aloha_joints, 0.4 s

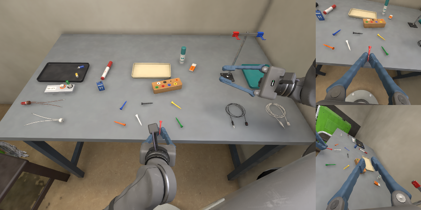R joints 129 46 139 113 41 117 95, 404 -423 202, 74 67 -8, 50 -47 73, 20. L joints 11 3 -73 119 124 95 14, 366 -162 47, 73 -38 -57, -47 -88 -1, 3. Camera 107 -38 588, 55 -25 -80, -41 -91 0
[0.185, 0.059, -1.268, 2.081, 2.158, 1.655, 0.249, 0.03, 2.253, 0.801, 2.424, 1.980, 0.714, 2.047, 1.660, 0.16]

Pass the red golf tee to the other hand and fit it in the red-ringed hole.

[0.338, 0.084, -1.279, 2.045, 2.384, 1.318, 0.276, 0.00, 2.212, 0.684, 2.541, 1.848, 0.626, 1.923, 1.563, 0.16]
